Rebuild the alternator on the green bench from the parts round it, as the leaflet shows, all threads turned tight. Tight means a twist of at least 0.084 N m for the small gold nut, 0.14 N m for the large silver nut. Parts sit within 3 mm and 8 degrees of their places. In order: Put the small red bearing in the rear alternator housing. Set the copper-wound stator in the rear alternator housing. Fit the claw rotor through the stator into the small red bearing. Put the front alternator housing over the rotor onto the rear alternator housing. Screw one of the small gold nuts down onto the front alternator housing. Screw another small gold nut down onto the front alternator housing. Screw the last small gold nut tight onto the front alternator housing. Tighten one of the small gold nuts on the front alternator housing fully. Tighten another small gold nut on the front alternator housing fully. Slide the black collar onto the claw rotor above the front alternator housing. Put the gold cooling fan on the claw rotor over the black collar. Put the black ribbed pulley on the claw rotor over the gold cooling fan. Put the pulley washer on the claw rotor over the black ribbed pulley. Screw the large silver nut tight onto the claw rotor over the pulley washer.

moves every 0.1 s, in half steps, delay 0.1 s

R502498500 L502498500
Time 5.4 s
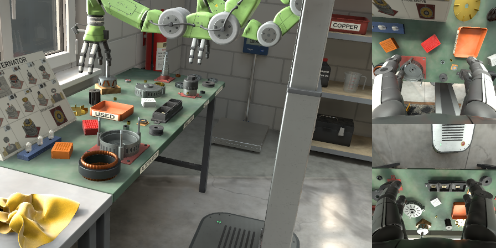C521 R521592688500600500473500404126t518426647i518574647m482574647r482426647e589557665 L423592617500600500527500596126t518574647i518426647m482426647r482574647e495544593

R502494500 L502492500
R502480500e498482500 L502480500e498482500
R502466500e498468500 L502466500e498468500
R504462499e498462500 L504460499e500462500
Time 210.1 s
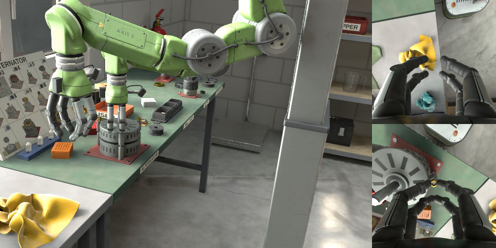C521 R453626554500600500498500400008t518489646i518512646m482506645r482495646e527570577 L441595467500600500588500453023t518520647i518480647m482481647r482519647e514547489

R509498516500612500500
R511500516500612500500
R515500513500612500500
R518498511500614500500
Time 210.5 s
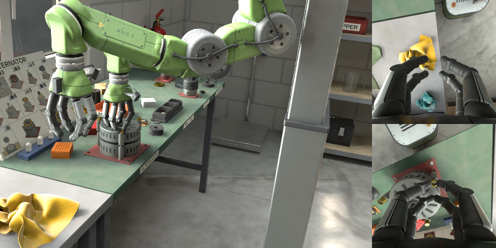C521 R454626557500600500423500436008t518489646i518512646m482506645r482495646e529572578 L441595467500600500588499453023t518520647i518480647m482481647r482519647e514547489

R518498509500602500500
R515500505500584500500
R513500502500556500500
R506498501500524500500
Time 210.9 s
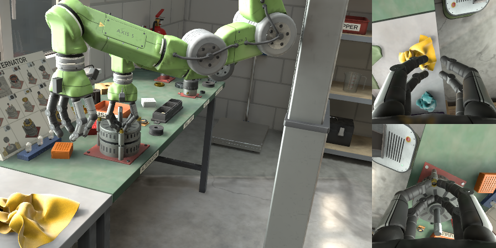C521 R457626558500600501400500494008t518489646i518512646m482506645r482495646e531573579 L441595467500600500588500453023t518520647i518480647m482481647r482519647e514547489

hold
hold
Rt500510496i500486494m500487494r500513494
R502500502498498500500t500503498i500495498m500495498r500505498
R502500502498494500500t500499500i500501500m500501500r500499500
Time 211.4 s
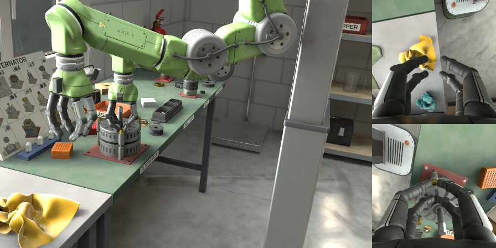C521 R457626558500600500400500496008t518489646i518513646m482506646r482495646e531573579 L441595467500600500588500453023t518520647i518480647m482481647r482519647e514547489

R502498500500486500500t500499500i500501500m500501500r500499500
R496498499500458500500t500498500i500501500m500502500r500498500
R491500498500426500500t500497500i500501500m500502500r500498500
R489500496500406502500t500494500i500505500m500507500r500493500
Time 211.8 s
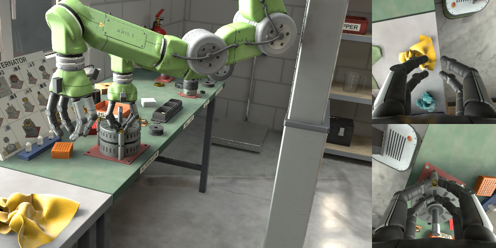C521 R456626558500600500407500464014t518486646i518516647m482508646r482492646e530572579 L441595467500600500588500453023t518520647i518480647m482481647r482519647e514547489

R488498492500396502500t500494500i500508499m500510500r500489500
R490498490500390500500t500496500m500509500
R493498487500390500500i500502500m500506500
R497496484500390500500i500498500
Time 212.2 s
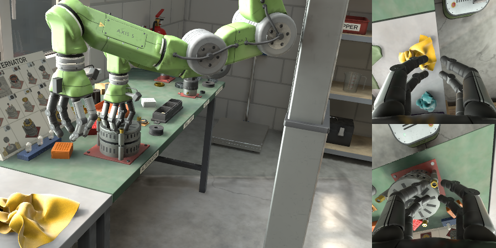C521 R453626556500600500462500408026t518481646i518522646m482517646r482482646e527570577 L441595467500600500588500453023t518520647i518480647m482481647r482519647e514547489

R501498484500390500500r500498500
R503498485498390500500i500498500m500501500
R507498486498388500500
R509498486500390502500
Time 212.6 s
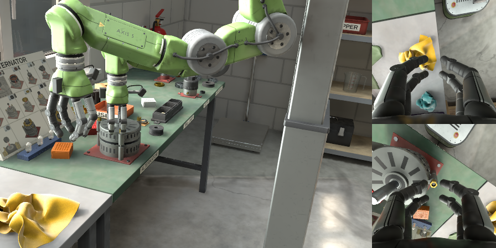C521 R454626552501600500544499410023t518481646i518520646m482519646r482481646e527569576 L441595467500600500588500453023t518520647i518480647m482481647r482519647e514547489

R512500487500390502500
R516500491500390500500
R517498494500390500500
R518498498500390500500
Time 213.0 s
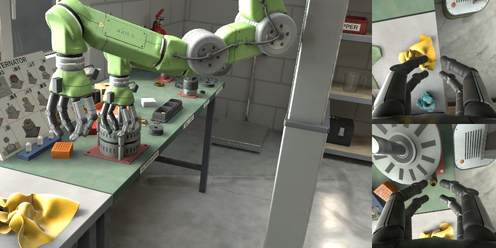C521 R456626550500600500596500472023t518481646i518520646m482519646r482480646e529568576 L441595467500600500588500453023t518520647i518480647m482481647r482519647e514547489

R518498500500390500500
R519500504500390500500
R518500509500390500500
R516498511500390500500
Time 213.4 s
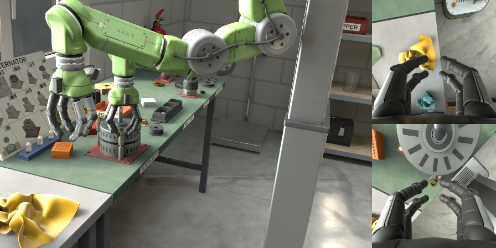C521 R460626550500600500584500554023t518481646i518520646m482519646r482480646e532568577 L441595467500600500588499453023t518520647i518480647m482481647r482519647e514547489

R513498514500390500500
R511500514500390500500
R507500517500390500500
R506500517500390500500
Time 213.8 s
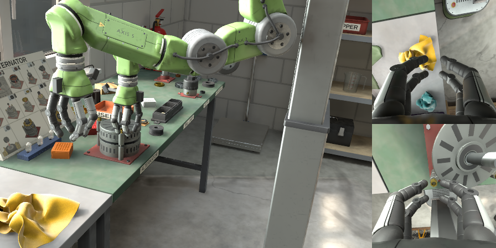C521 R462626553500600500517500599023t518481646i518520646m482519646r482480646e535567578 L441595467500600500588500453023t518520647i518480647m482481647r482519647e514547489

R501498516500392500500
R499498515500408500500
R498498513500430500500
R499500506500460500500
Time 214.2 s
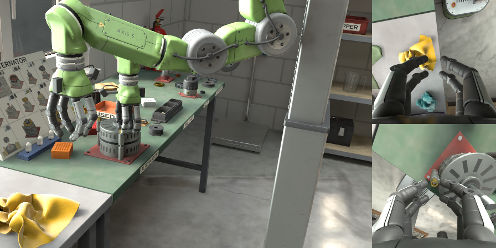C521 R461626556500600500450500587023t518481646i518520646m482519646r482480646e535565579 L441595467500600500588500453023t518520647i518480647m482481647r482519647e514547489

hold
R502498502
hold
Rt500503500i500498500m500498500r500502500
Rt500505500i500496500m500496500r500504500
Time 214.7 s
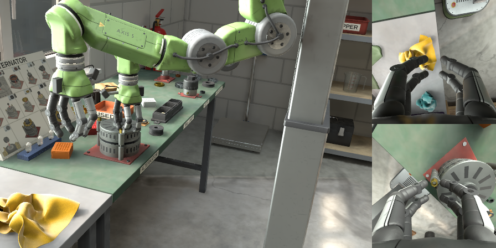C521 R461626556500600500445500584022t518481646i518519646m482519646r482481646e535565579 L441595467500600500588500453023t518520647i518480647m482481647r482519647e514547489

hold
Rt500505500i500496500m500496500r500504500
Rt500505500i500496500m500496500r500504500
Rt500505500i500496500r500504500
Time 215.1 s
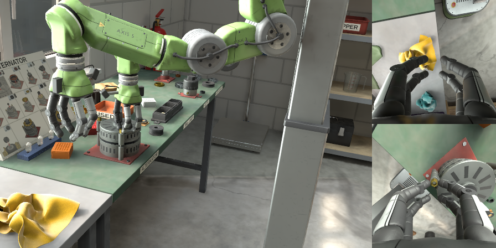C521 R461626556500600500445500584012t518487647i518515646m482514646r482485646e535565579 L441595467500600500588500453023t518520647i518480647m482481647r482519647e514547489

Rt500499500i500496500m500496500r500504500
Rt500499499i500501500m500496500r500504500
Rr500504501
Rm500496501r500504501
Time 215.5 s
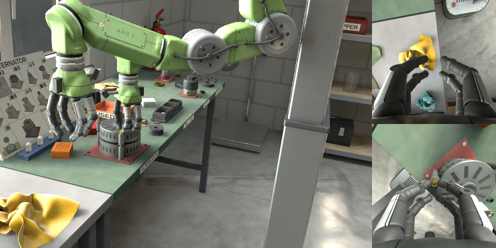C521 R461626556500600500445500584012t518487646i518515647m482510646r482490647e535565579 L441595467500600500588500453023t518520647i518480647m482481647r482519647e514547489

Rm500496500r500505500
Rt500499500m500496500r500505499
Rt500502500i500496499m500497499r500505498
Rt500507498i500488496m500490495r500511495
Rt500501501i500498500m500497500r500503500
Rt500501500i500497499m500496499r500504499
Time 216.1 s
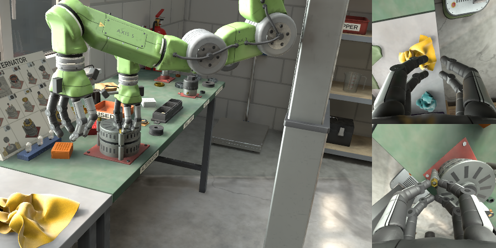C521 R461626556500600500445500584011t518487647i518514647m482507647r482494647e535565579 L441595467500600500588500453023t518520647i518480647m482481647r482519647e514547489

Rt500506497i500490496m500489495r500511495
Rt500512494i500483492m500482490r500518490
R502498500500504500500t500513494i500481491m500480489r500520489
R504498497498528500500i500481491
R505498493498558502500i500481492
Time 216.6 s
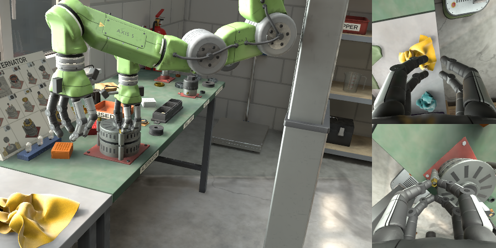C521 R461626556500600500453500588008t518489646i518513646m482506646r482495646e535565579 L441595467500600500588500453023t518520647i518480647m482481647r482519647e514547489

R506498489500584502500
R503498485500602500500i500482492
R499498484498612500500
R497498484500614500500
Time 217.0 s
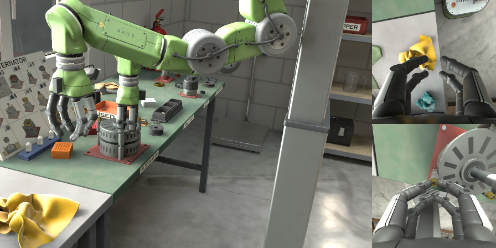C521 R462626553500600500524500597008t518489646i518512646m482506646r482495646e535567578 L441595467500600500588500453023t518520647i518480647m482481647r482519647e514547489

R493498487500612500500
R490498490500612500500
R488498492500614500500
R487498495500614502500
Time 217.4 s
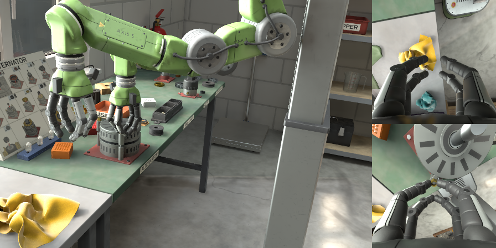C521 R459626550500600500589500545008t518489646i518512646m482506646r482495646e531568576 L441595467500600500588500453023t518520647i518480647m482481647r482519647e514547489

R485498499500612502500
R484498503500612500500
R485498507500614500500
R488498511500614500500
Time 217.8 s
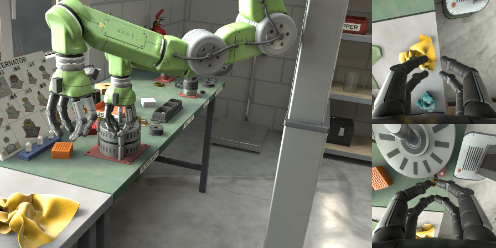C521 R455626550500600501593500462008t518489646i518512646m482506646r482495646e528568575 L441595467500600500588500453023t518520647i518480647m482481647r482519647e514547489

R491498514500612500500
R493498516500612500500
R495498517500614500500
R500496518500614500500
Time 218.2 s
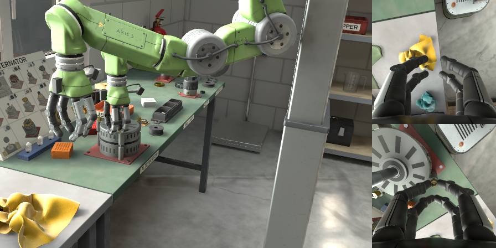C521 R453626553501600500532500405008t518489646i518512646m482506646r482495646e526569576 L441595467500600500588499453023t518520647i518480647m482481647r482519647e514547489

R504496520500612500500
R508498519500612500500
R512498518500614500500
R515498515500612500500
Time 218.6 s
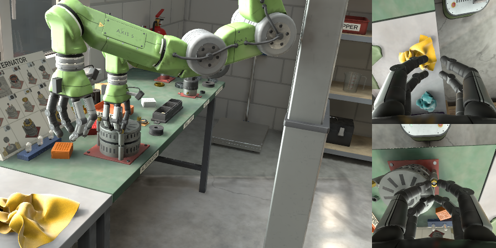C521 R453626556500600500449500414008t518489646i518513646m482506646r482495646e528571578 L441595467500600500588499453023t518520647i518480647m482481647r482519647e514547489

R517496513500612500500
R518496509500610500500
R517498505500594500500
R515498503498572498500
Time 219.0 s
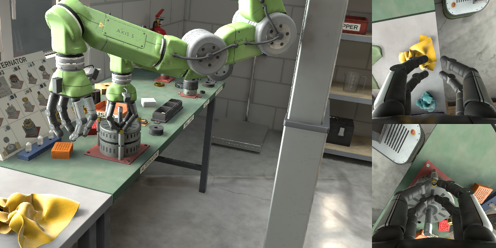C521 R456626558500600500403500477008t518489646i518513646m482506646r482495646e531573579 L441595467500600500588499453023t518520647i518480647m482481647r482519647e514547489

R511496502498540498500
R504496501500512500500
hold
hold
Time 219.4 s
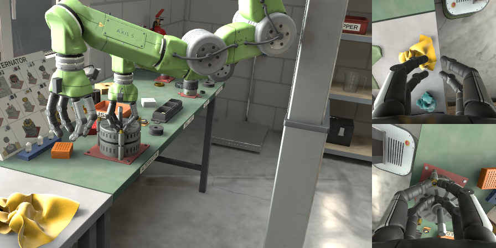C521 R457626559500600500400500495008t518489646i518513646m482506646r482495646e531574579 L441595467500600500588499453023t518520647i518480647m482481647r482519647e514547489

hold
Rt500509496i499485494m500485493r500515493
R502498500500498500500t500503499i500495498m500495498r500505498
R502498500500494500500t500499500i500501500m500501500r500499500
R502496500498486500500t500499500m500501500r500499500
R498498498498458500500t500498500i500502500m500502500r500498500
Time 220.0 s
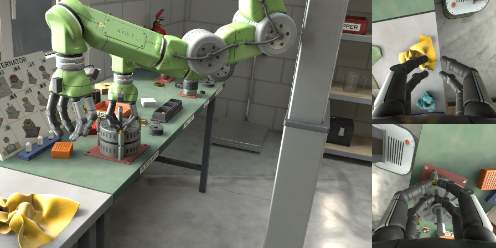C521 R457626558500600500400500491011t518488646i518514647m482507647r482494647e531573579 L441595467500600500588500453023t518520647i518480647m482481647r482519647e514547489

R492500500500426500500t500498500i500502500m500502500r500498500
R489500496500406500500t500494500i500505500m500507500r500493500
R488498492500396500500t500494500i500507500m500511500r500488500
R490498490500390500500t500496500i500505500
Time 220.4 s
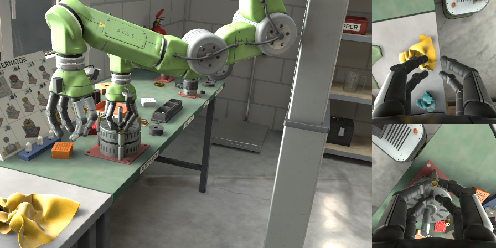C521 R455626557501600500422500438018t518484646i518518647m482511647r482490647e528572578 L441595467500600500588500453023t518520647i518480647m482481647r482519647e514547489

R493498487500390502500i500501500
R497498486500390502500i500498500
R501498485500390500500
R503498485500390500500
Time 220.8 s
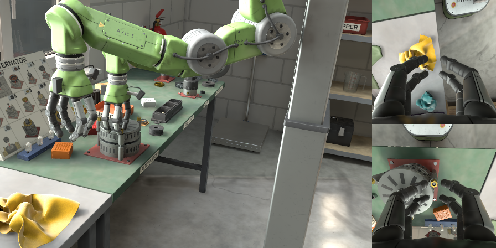C521 R453626554500600500494500400024t518481646i518520647m482519647r482481647e526570577 L441595467500600500588500453023t518520647i518480647m482481647r482519647e514547489

R505500485500388500500
R509500486500390500500
R514498487500390500500
R516498491500390500500t500499500
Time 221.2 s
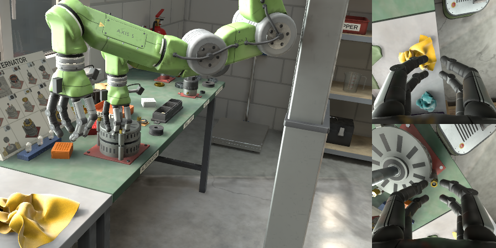C521 R454626551500600501571500429023t518481646i518520647m482519647r482481647e527569575 L441595467500600500588499453023t518520647i518480647m482481647r482519647e514547489

R517498494500390500500
R518498496498390500500
R518498500498390500500
R519500504500390500500
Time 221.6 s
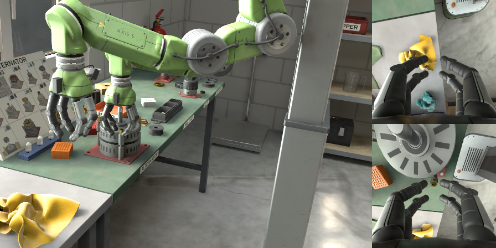C521 R457626549500600500600500506023t518480646i518520647m482519647r482481647e530568576 L441595467500600500588500453023t518520647i518480647m482481647r482519647e514547489

R518500509500390500500
R516498511500390500500
R515498513500390502500
R511498514500390502500
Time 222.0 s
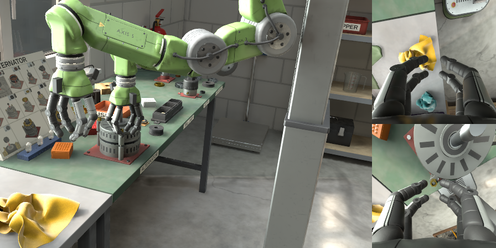C521 R461626551500600500562500578024t518480646i518520647m482519647r482481647e534568577 L441595467500600500588499453023t518520647i518480647m482481647r482519647e514547489

R507498517500390500500
R504500518500390500500
R502500518500392500500
R499498515500408500500
